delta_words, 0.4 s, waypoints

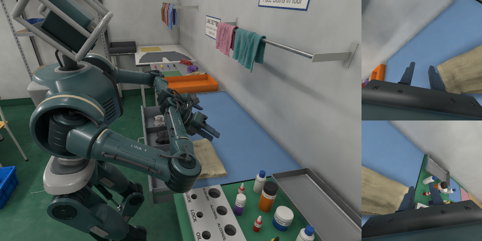R 129 482 674, 82 57 -9, 44 -72 -53, 36. L 87 481 861, 71 57 42, -19 72 -67, 36. Base. Camera 1472, 0 52 86, 100 0 0

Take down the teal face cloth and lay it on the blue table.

R right 33 up 40 away 13 tipnear 15 ccw 15 tipright 20 L right 32 up 41 away 13 tipaway 22 cw 15 tipright 12 B500500500
